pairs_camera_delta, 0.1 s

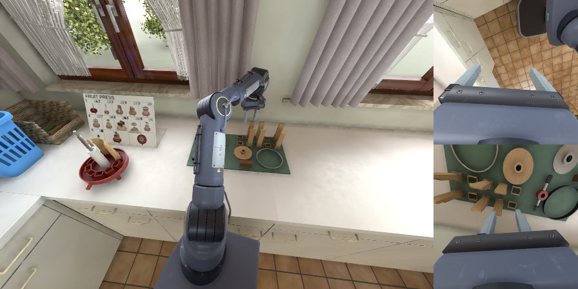R 183 -142 795, 0 70 72, -98 15 -14, 42. L -505 268 127, 1 69 72, 86 37 -36, 110. Base. Head -74 46. Camera 662, 0 -69 -72

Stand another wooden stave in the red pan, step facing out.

R: position x=+22 y=-18 z=+19 rotation rx=-0.1 ry=+10.4 rz=+10.8 | L: position x=+0 y=+0 z=+0 | base forward=+0 left=+0 turn_left=+0.0 | head pan=+0.1 tilt=+0.0
